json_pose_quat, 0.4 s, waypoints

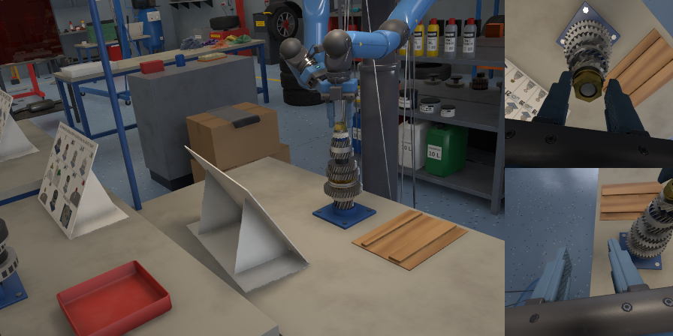R 488 -76 335, 29 71 -64, 92 -38 0, 45. L 670 -32 298, 0 0 -100, 7 100 0, 42. Base. Camera 1940 200 695, -86 -35 -37, -34 94 -11
{"right": {"position": [0.488, -0.076, 0.335], "rotation": [0.235, -0.754, -0.503, -0.352], "gripper": 0.045}, "left": {"position": [0.670, -0.032, 0.298], "rotation": [0.000, -0.037, -0.999, -0.002], "gripper": 0.042}, "base": [0.000, 0.000, 0.000]}

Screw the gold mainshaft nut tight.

{"right": {"rotation": [0.234, -0.754, -0.503, -0.352]}, "left": {"rotation": [0.001, 0.380, -0.925, -0.003]}}
